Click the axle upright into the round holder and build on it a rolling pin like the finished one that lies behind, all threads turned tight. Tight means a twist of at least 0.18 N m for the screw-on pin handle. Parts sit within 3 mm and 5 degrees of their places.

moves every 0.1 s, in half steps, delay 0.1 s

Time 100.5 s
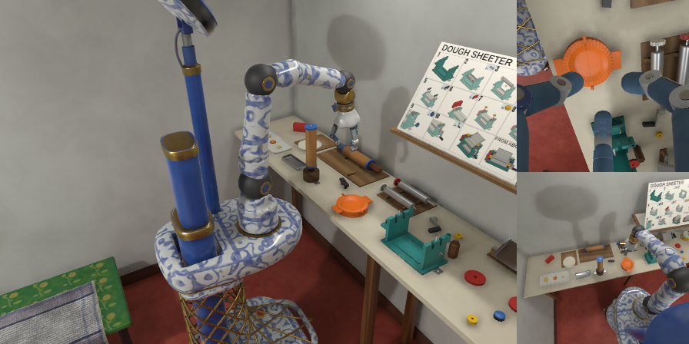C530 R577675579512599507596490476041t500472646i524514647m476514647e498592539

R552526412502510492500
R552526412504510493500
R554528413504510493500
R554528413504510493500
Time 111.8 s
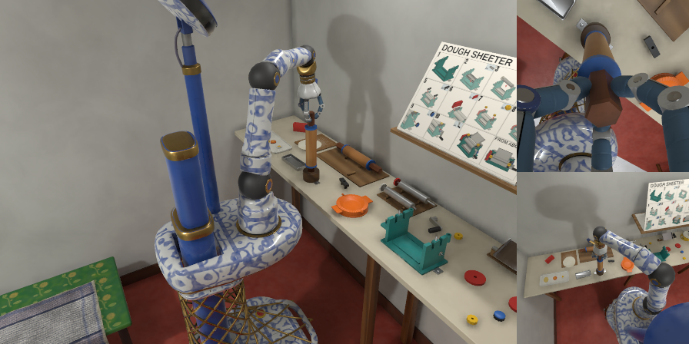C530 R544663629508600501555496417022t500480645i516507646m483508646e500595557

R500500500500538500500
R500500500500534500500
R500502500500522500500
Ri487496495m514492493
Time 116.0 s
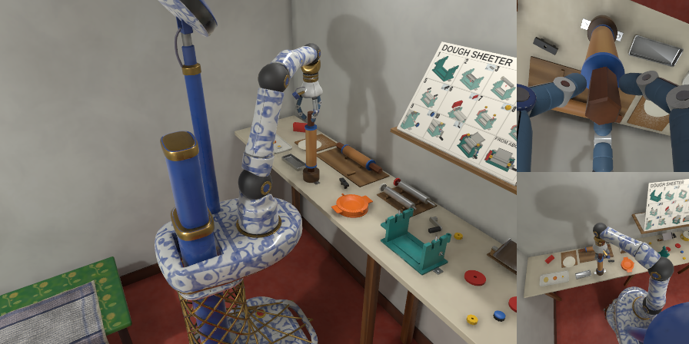C530 R544662629500600500455500589034t500475647i522513647m478513646e508597557

R500500500501394498500
R498500499500392500500
R501500498500392500500
R500500500500392500500
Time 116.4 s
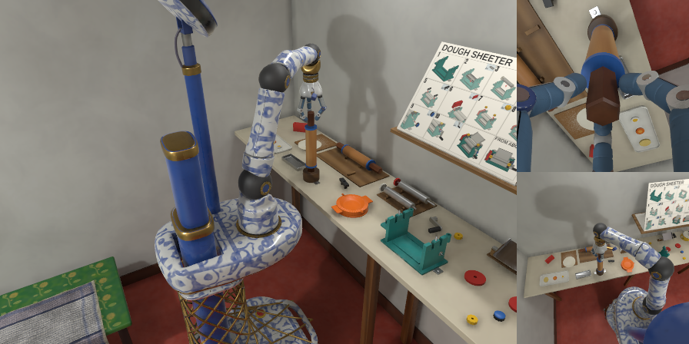C530 R544662629500600500404500528034t500475647i522513647m478513646e508597556

R500500500499392497500
R500500500501394498500
R500500500500402500500
R501500498500438500500
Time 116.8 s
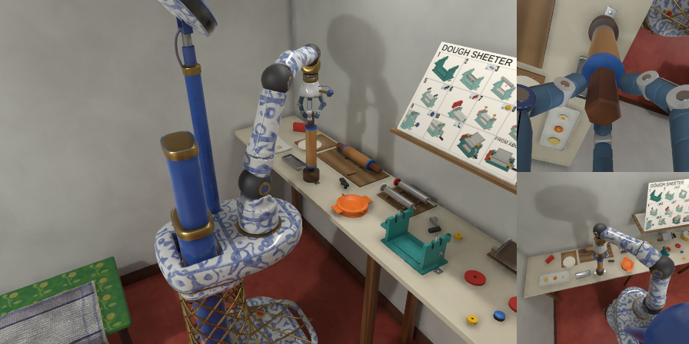C530 R544662629500600500412500452034t500475647i522513647m478513646e510597555

R500500500500478500500
hold
hold
R500500500500504500500t500503500i498499500m502499500
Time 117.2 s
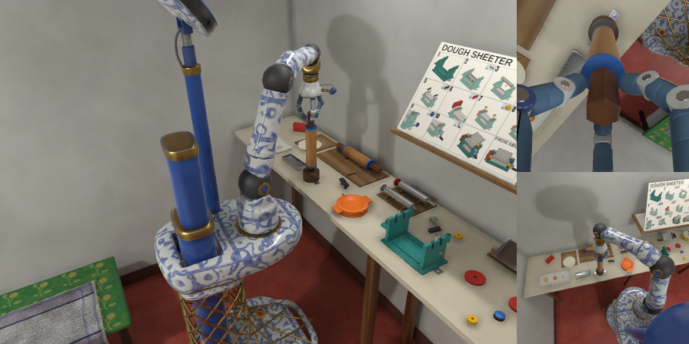C530 R544662630500600500417500444034t500475647i522513647m478513646e511597555

R501498498500510500500t500505500i496497500m504498500
R501498498500518500500t500505500
R500500500500528500500t500505500i496497500m504498500
R500500500500558500500t500501500i499500500m501499500
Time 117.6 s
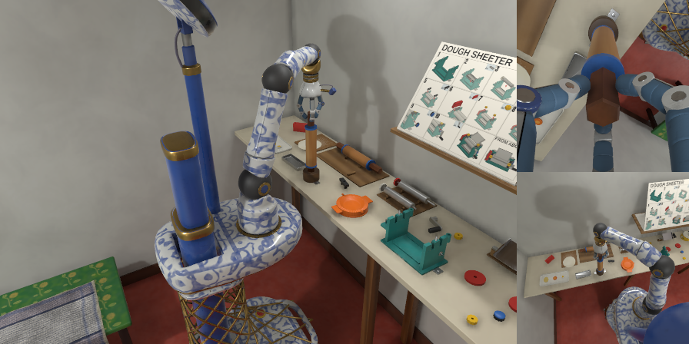C530 R544662629500600500408500460027t500479647i519510647m481512647e510597555

R500500500500590500500t500505498i493497497m506496497
R500500500500602500500t500508496i488494494m511493494
R500500500500604500500t500510495i486492493m513492493
R500498500500604500500i488494494
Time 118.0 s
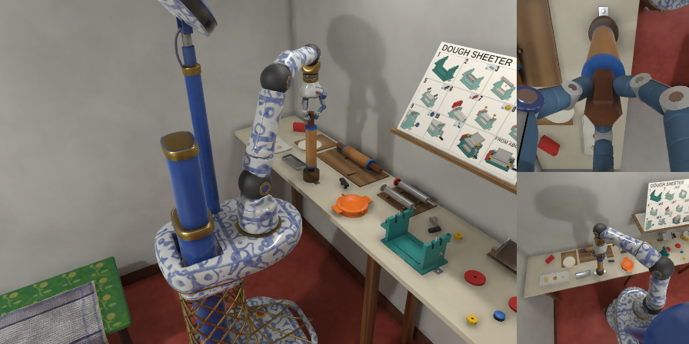C530 R544662629500600500403500526021t500482646i517509646m484510645e509597556

R500498500502604501500m510493495
R500498500502606501500
R500498500499606502500
R500498500499604502500
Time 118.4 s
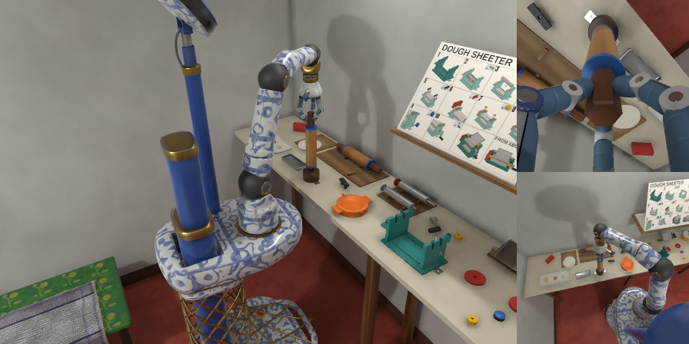C530 R544662629500600500450500587021t500482646i517508646m484510645e507597557

R500498500500604500500
R500498500500604500500
R500498500500606500500
R500498500500606500500
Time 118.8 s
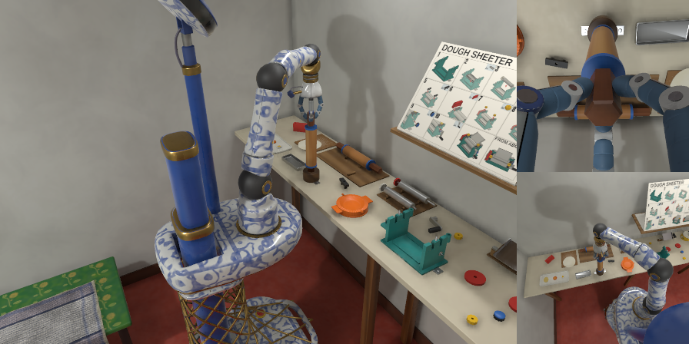C530 R544662629500600500527500596021t500482646i517508646m484510645e506597558

R500498500502604501500
R500498500502604501500
R500498500500604500500i487496494m509492495
R500498500500604500500
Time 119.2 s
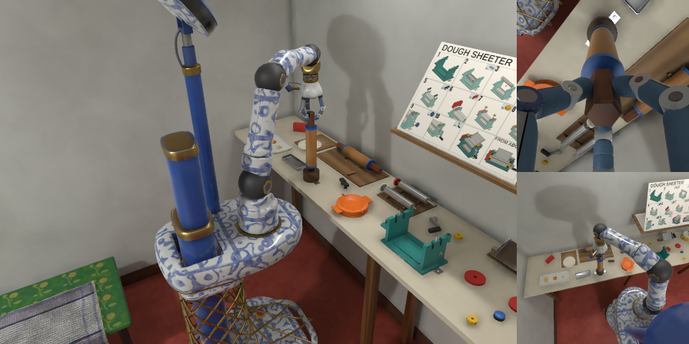C530 R544662629500600500588500548021t500482646i517508646m484510645e504597558

R500498500500604500500
R500498500500606500500
R503498499502606501500
R501498498502604501500
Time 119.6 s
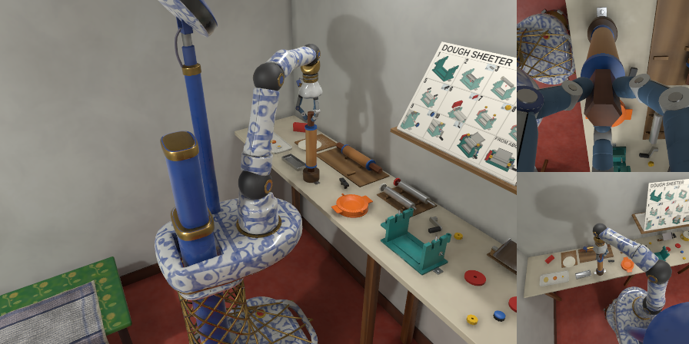C530 R544662629500600500596500471021t500482646i516509646m483509646e503597559

R500498500500604500500
R500498500500604500500
R500498500500604500500
R501498498500604500500i489494494m511493494
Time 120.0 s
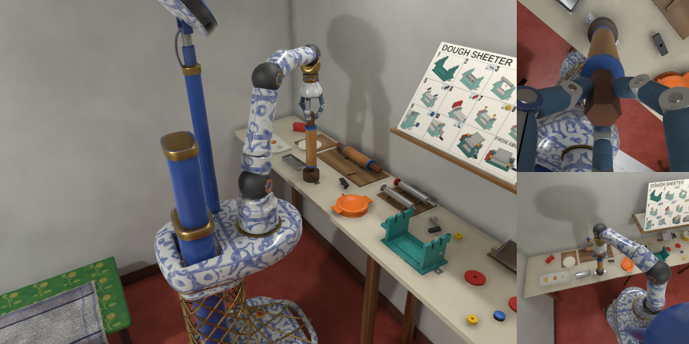C530 R544662630500600500538500408021t500482646i516509646m483509646e502597560

R500498500500606500500
R500498500502606501500
R500498500502598501500
R500498500500560500500
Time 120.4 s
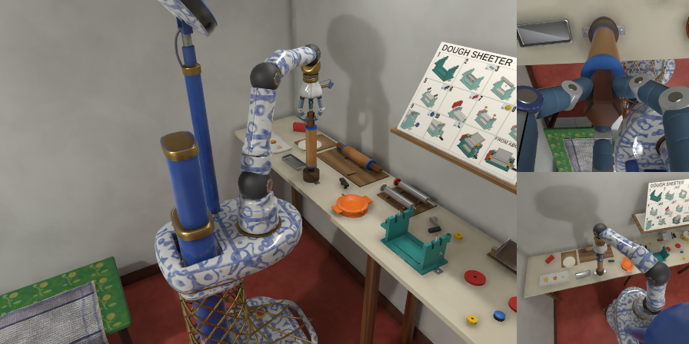C530 R544662629500600500467500406021t500482646i516509646m483509646e501597560

R500498500
R500498500500504500500
hold
hold
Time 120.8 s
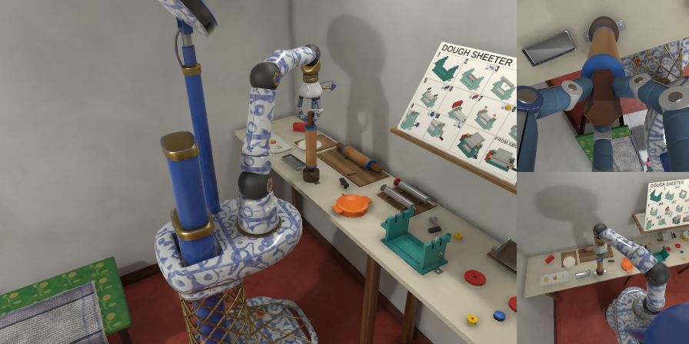C530 R544662629500600500463500407021t500482646i516509646m484509646e501597560

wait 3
R500496500
hold
hold
R500496500500496500500t500504498i494497497m505496497
R500496500500490500500t500499500i499500500m501500500
R500496500500482500500i501500500m499500500
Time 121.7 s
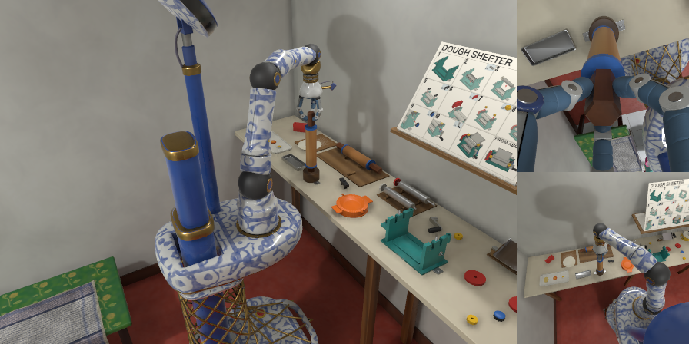C530 R544662629500600500468500405023t500481646i517510646m482510646e501597560

R500498500500470500500t500498500i501500500m499501500
R500500500500440500500t500498500i502500500m499501500
R500500500500410500500t500497500i502501500m498502500
R500500500500398500500i502501499
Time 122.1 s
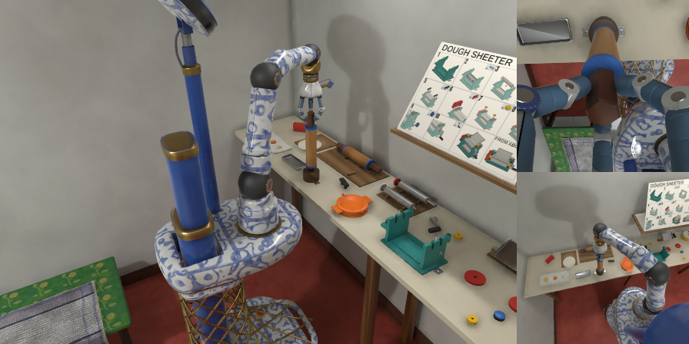C530 R544662630500600500510500400029t500478646i519511647m480511646e501597560

R501500498501394498500i502500499m499502499
R500498500501392498500
R498498499500394500500t500499500i501501500m499500500
R500500500500394500500t500498501i501501501m499500501
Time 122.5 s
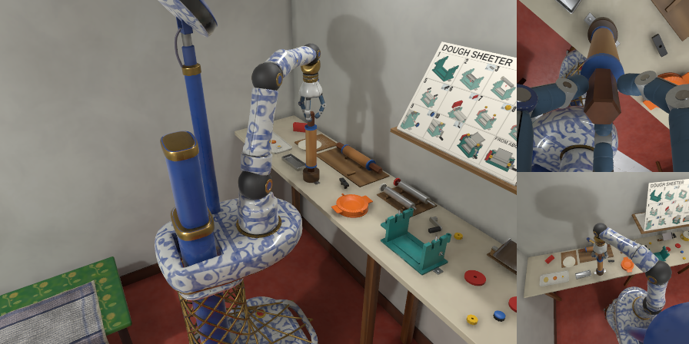C530 R544662630500600500578500438031t500477646i521511646m479512645e503597559

R500500500500394500500i501501501
R501500498500394500500
R501500498500392500500t500499500
R500500500501392498500
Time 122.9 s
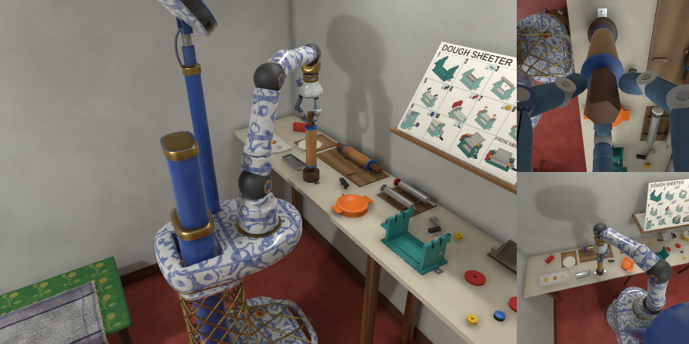C530 R544662629500600500597500524034t500475647i522512647m478513646e504597558

R500498500501394498500
R500498500498394499500
R500500500498394499500
R500500500500394500500
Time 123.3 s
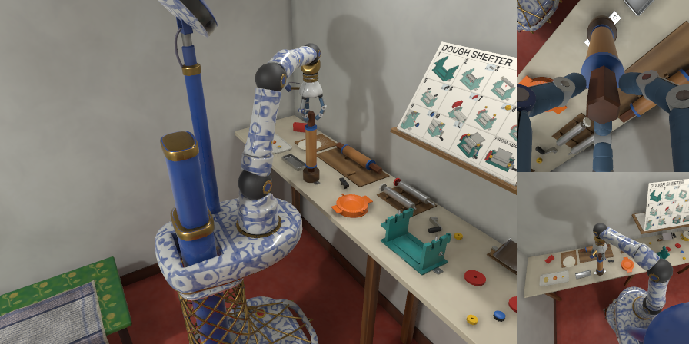C530 R544662629500600500558500581034t500474647i522512647m478513646e505597558

R500500500500394500500
R500500500500392500500
R500500500500394500500
R501498498500394500500
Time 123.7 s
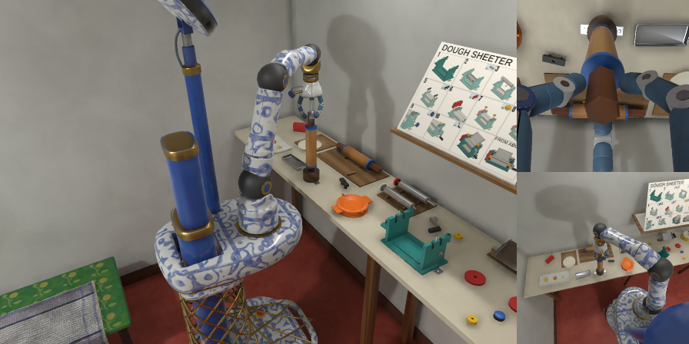C530 R544662630500600500482500598034t500474647i522512647m478513646e507597557

R501498498501392498500
R500500500501394498500
R500500500498394499500
R500500500498394499500
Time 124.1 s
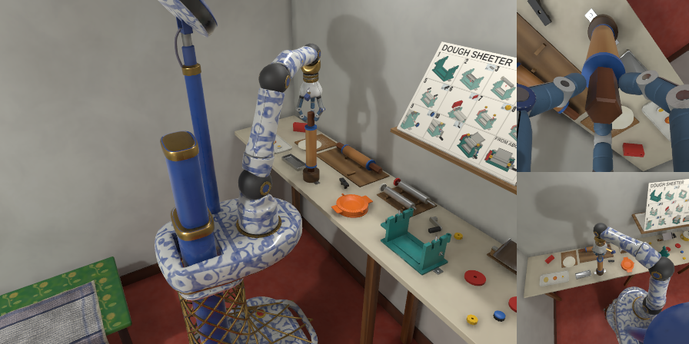C530 R544662629500600500416500555034t500474647i522512647m478513646e509597556

R500500500500394500500
R498498499500394500500
R500498500500394500500
R500500500500394500500
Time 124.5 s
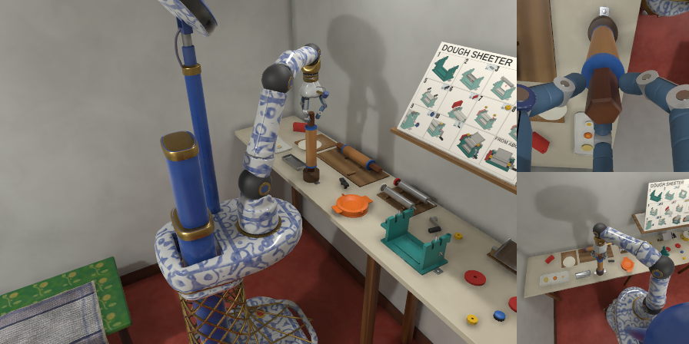C530 R544662629500600500403500477034t500474647i522512647m478513646e511597555

R500500500501400498500e501500498
R500500500501438498500
R500500500500478500500
hold
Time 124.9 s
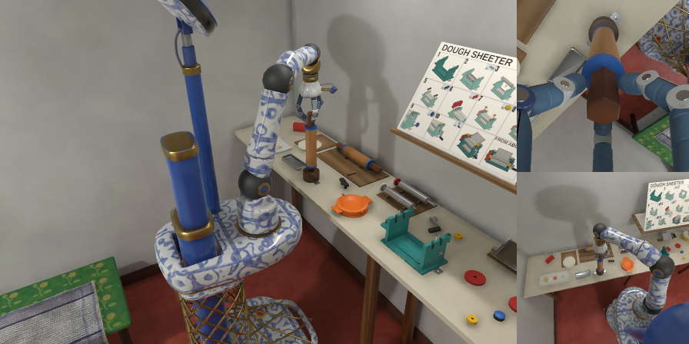C530 R544662629500600500424500435034t500474647i522512647m478513646e511598555

hold
R498498499500506500500t500503500i497499500m502499500
R498498499500510500500t500505500i496498500m504498500
R500500500500516500500t500505500i495498500m504498500
